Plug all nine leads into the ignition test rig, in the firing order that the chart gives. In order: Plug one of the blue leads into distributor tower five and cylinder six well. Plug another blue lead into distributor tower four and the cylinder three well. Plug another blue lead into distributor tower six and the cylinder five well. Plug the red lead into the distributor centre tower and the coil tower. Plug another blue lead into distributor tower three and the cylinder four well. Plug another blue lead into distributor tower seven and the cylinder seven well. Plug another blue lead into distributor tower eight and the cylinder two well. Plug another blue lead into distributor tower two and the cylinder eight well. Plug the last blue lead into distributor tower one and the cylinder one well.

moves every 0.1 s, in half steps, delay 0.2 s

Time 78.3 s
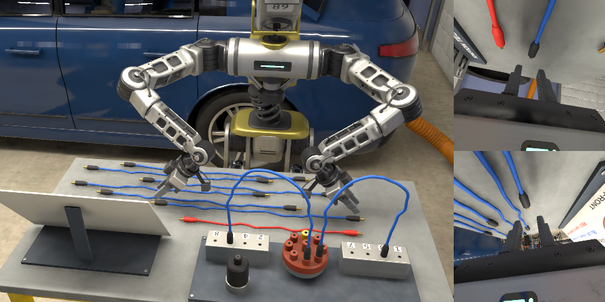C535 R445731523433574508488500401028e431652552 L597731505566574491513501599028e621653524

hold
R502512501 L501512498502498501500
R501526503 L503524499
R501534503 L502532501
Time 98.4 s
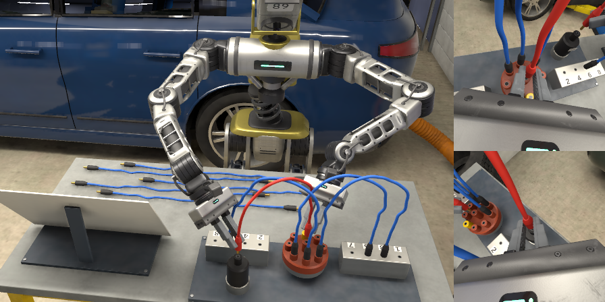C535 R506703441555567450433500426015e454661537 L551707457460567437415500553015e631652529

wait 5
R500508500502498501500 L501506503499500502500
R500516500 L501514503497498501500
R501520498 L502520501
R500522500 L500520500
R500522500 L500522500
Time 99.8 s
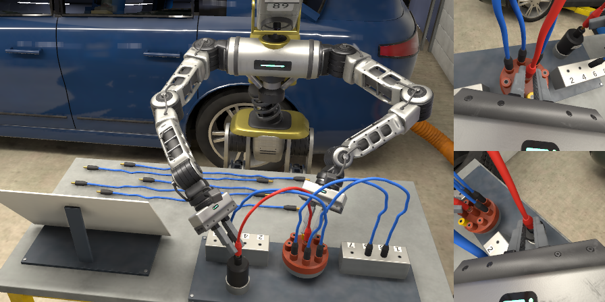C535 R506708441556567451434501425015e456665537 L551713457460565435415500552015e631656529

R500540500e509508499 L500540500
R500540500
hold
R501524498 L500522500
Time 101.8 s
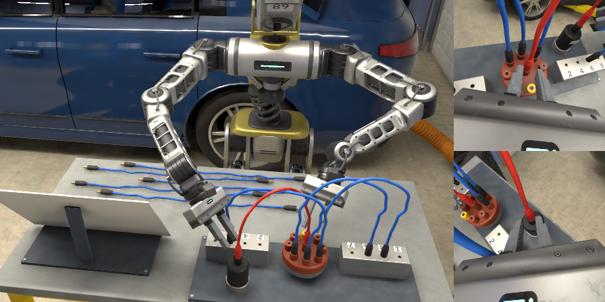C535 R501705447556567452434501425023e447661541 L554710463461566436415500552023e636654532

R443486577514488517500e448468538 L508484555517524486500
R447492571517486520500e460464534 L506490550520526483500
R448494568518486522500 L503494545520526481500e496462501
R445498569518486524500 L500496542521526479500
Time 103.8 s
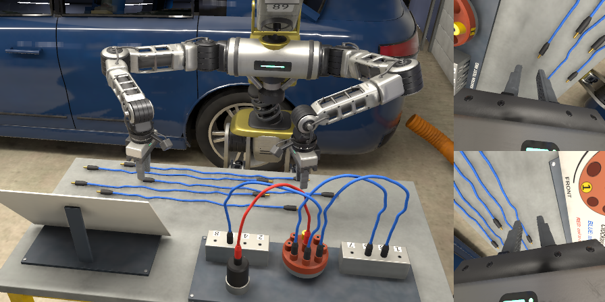C535 R434708518488599504475501403028e411647583 L553710508512599501488500599028e612633524

R438524539506488529500e494502527 L494522519501524471500
R438526537506488529500 L494524519499522470500
R437528533505490531500 L495528517497518468500e425504493
R436532532506494533500 L495530515495512467500
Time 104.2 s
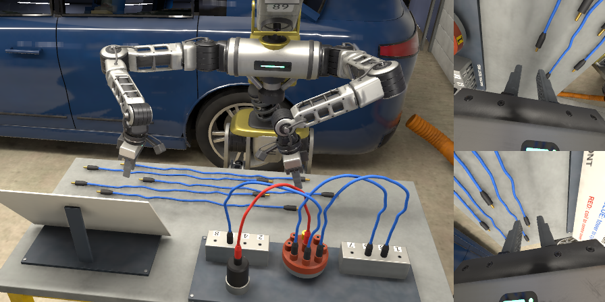C535 R421713527468594506483500401028e410648589 L552714512532595498506500600028e599634521

R437536529506498535500 L496534513496506465500
R442540526503498537500 L496538511496502465500
R450546520503498532500 L495542509495500469500
R458548514503500524500 L496546507494500477500
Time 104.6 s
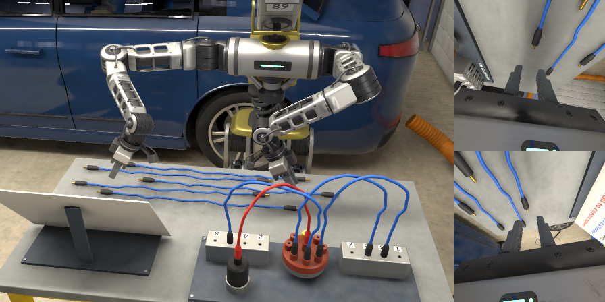C535 R409720533448585508487501401028e409650591 L551720515552585493514500599028e585637520

R472542508 L497542503498500487500
R486532504501500504500 L499532502
R496516501 L502518501
hold
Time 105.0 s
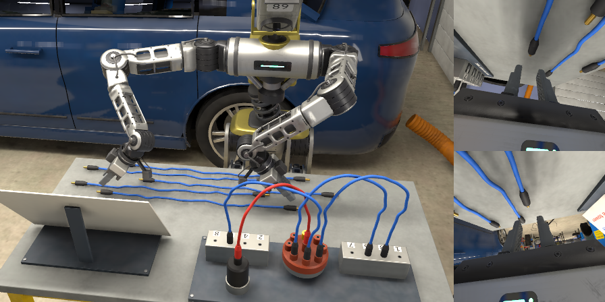C535 R399729536434574509487501401028e410653588 L550729516566574491514500599028e573646521

L500500500
R500500500
hold
hold
R500512500498500499500 L501512498
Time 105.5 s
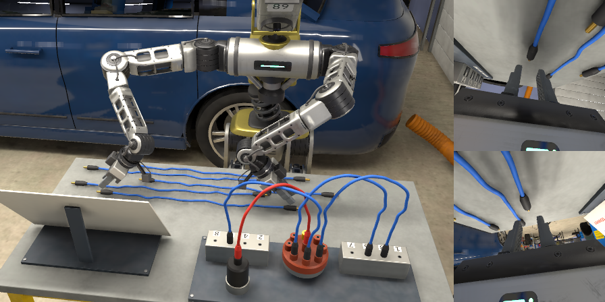C535 R399731536433574509487501401028e410654588 L551732517566574491514500599028e572648521

R499526502 L503524497
R499534502 L503534499
R502536501 L501536498
R502530501 L500530500
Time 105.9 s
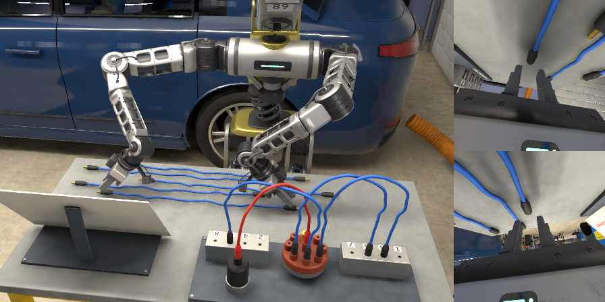C535 R399736536433574508487500401028e410655586 L551736516566574491513500599028e572651521

R500522500 L500522500
R500514500 L500514500e504520499
R500508500 L500508500e509518499
hold
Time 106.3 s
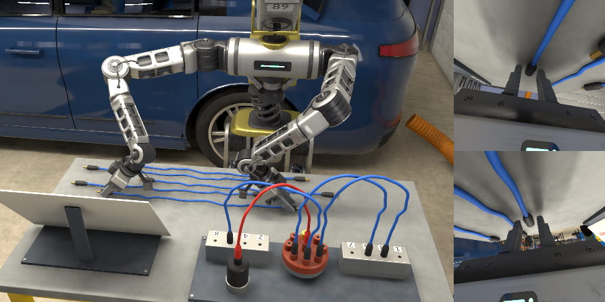C535 R399741537433574508487500401028e411657584 L551741516566574491514500599028e571654522

L500502500
R500502500
L500500500
R500500500500502500472 L500500500500500500472
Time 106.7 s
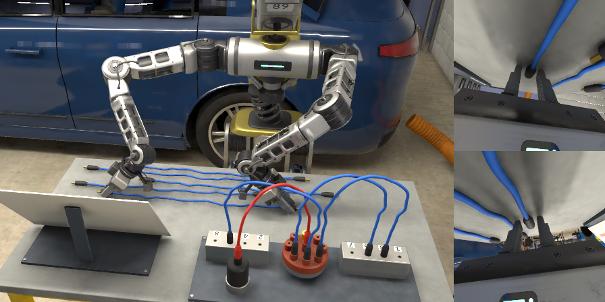C535 R399742537433574508487500401028e411657584 L551742516566574491514500599028e572657522

hold
L500500500
hold
hold
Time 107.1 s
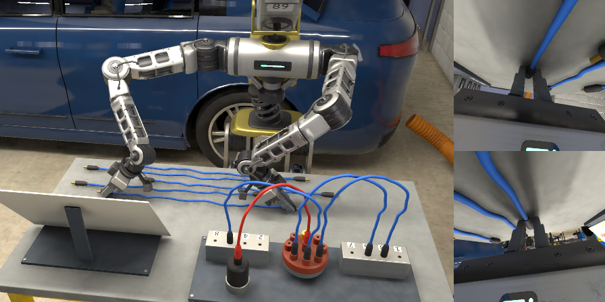C535 R399742537433574509486500401016e411657583 L551742516566574491514500599015e572657522

hold
R509478497499502496500 L503478497499496502500
R519458491498506493500 L508456494500492506500
R526446489497514489500 L513446493500486513500
R533446489497520482500 L515446492500480519500
R536450490495524475500 L515450492501476523500
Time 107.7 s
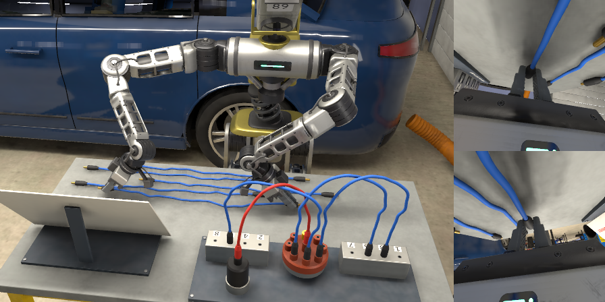C535 R402734535438578511482499402016e411655585 L552734515563578494508501600015e578651520

R538456491494526473500 L514456494500474527500
R543460490492526472500 L514460494500472527500e577464501
R545462489489526474500 L515460492497472529500
R550464488487526473500 L515462492496474528500
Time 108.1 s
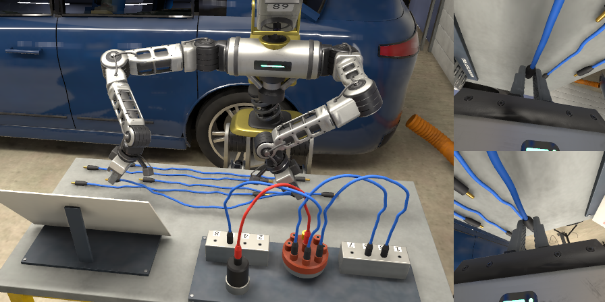C535 R411724533456588517464500407016e410652587 L556724514547588505489501599015e594643519

R552466489487526473500e500486508 L514464494496474528500
R557468486487526475500 L513466491494474527500
R562470483484526476500 L511468491492474527500
R564470482482526476500 L512470489490474526500
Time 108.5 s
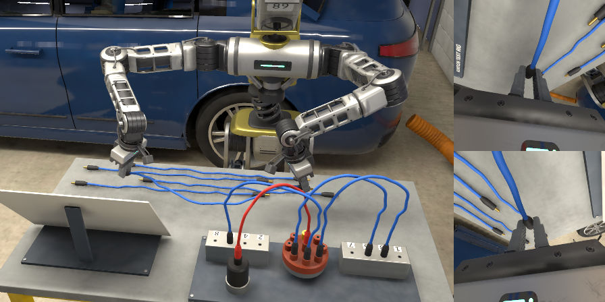C535 R422717530478596515446500416016e410649589 L559716512526596508469500595015e611638522

R566472483482526476500 L510470488490474526500
R569474480482524478500 L508472488488474526500
R570476478481524480500 L509474486486474525500
R570478476479526479500 L509476486484474524500
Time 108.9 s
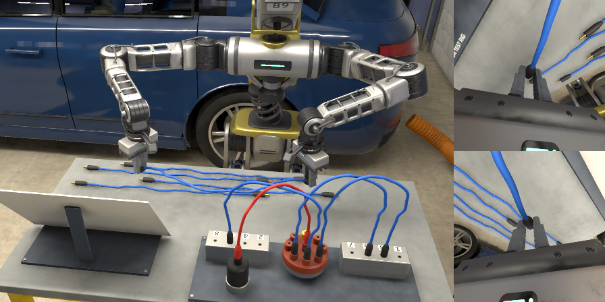C535 R437711527496600504431500427016e409649590 L561710510505600503451500587015e625636528

R570480476479526481500 L507476483484474524500
R571480474478526483500 L506478481483474522500
R572482470476526482500e501494496 L507480479483474522500
R571484467476526484500e503492490 L507482477481474521500e537500530
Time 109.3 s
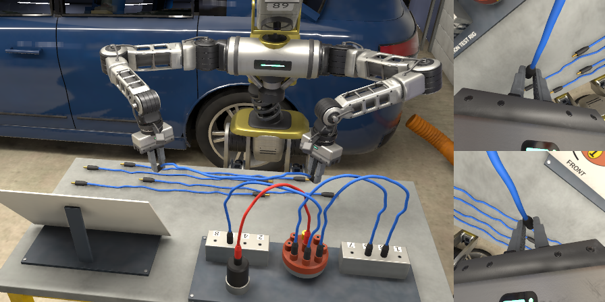C535 R450707522508599490420501440016e409649590 L562705507490599492437500578015e634636533

R569484467476524484500e502496488 L508484475479474521500
R567488466473524485500e507500479 L508484473478474518500
R564490463473524487500e505500476 L511486472478476518500
R566490457471520487500 L513486466473480519500
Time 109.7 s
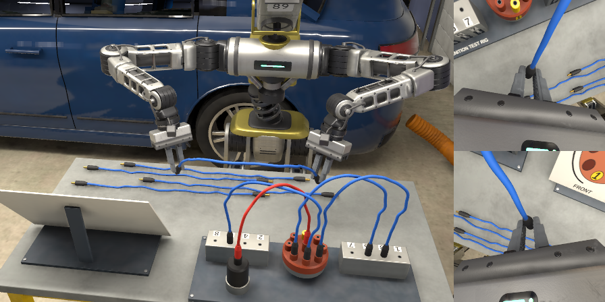C535 R467703514516593467409501458016e410648586 L564701501478593472421500562015e643637541

R567492452466514487500 L514490460471486520500
R567494447464508487500 L517492453468492522500
R564498442464504487500 L518494447468498522500
R567502433466502487500 L517496438471500518500
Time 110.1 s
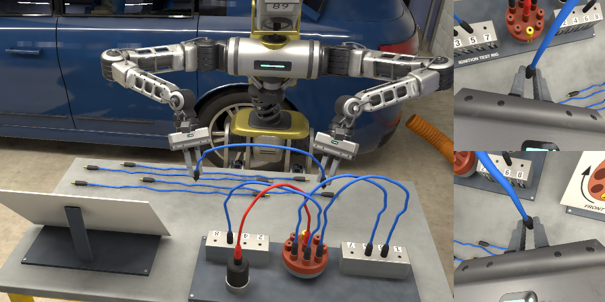C535 R479702506519583447405501468015e412648580 L567699494470583453415500553015e648640545

R568508421472500489500e539524428 L514500429474500515500e510514509
R568516414483500495500 L504508426484500510500e491510487
R566522414 L492514424e471506464
R563528413 L482522423e460504452
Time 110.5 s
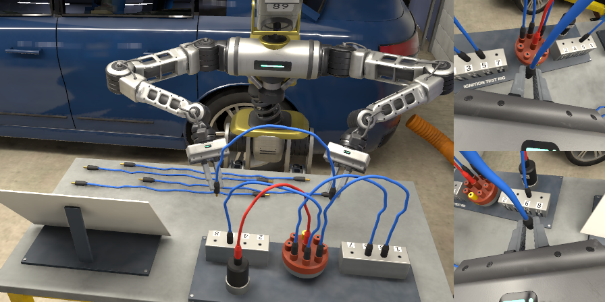C535 R496703488525567430405502469015e421654563 L570699478460567437415499553015e652646549

R554532412 L475528425e451508447
R543534421 L472532435e452512452
R531534434 L473532446e454508459
R519530453 L479526460
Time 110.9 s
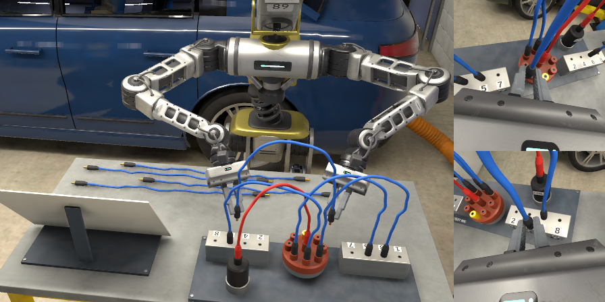C535 R508709472525567430405502469015e433657550 L566704464460567437415499553015e645647541

R508522469 L485520474
R503510484 L491510487
R500504494
hold
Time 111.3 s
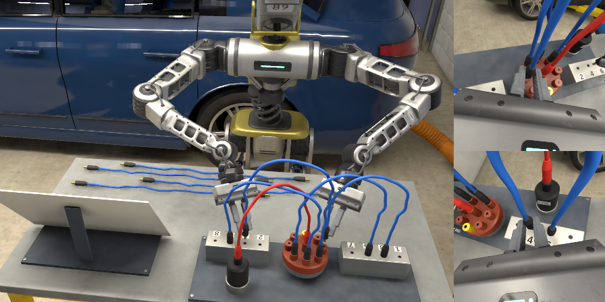C535 R512714463525567430405502469015e442660544 L562710456460567437415499553015e637649534

hold
hold
hold
hold
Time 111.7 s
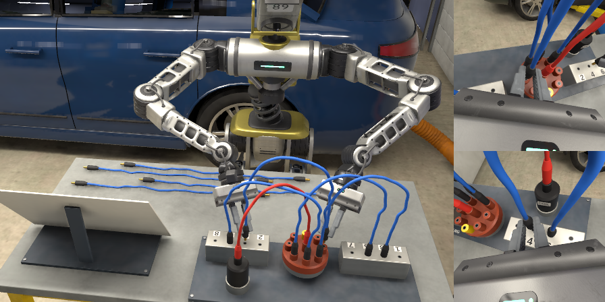C535 R512714463524567430405502469015e442661544 L562710456460567437415499553015e637649533

hold
hold
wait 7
R499508502499500497500 L499508502
R499516502 L499516502497500501500
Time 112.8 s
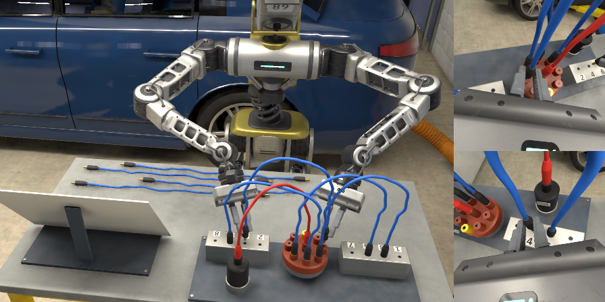C535 R512714463524567430405502469015e442661544 L562710456460567437415499553015e637649533

R499520502 L500520500
R500520500 L500522500
R500522500 L500522500
R498522499 L499522502
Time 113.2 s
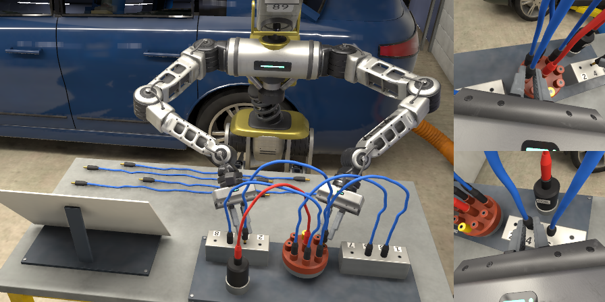C535 R511718463525566429405503469015e442664544 L562713456460566436415500553015e637652533

R500528500 L500530500
R500532500 L500532500
R500534500 L500534500
R500540500 L500540500
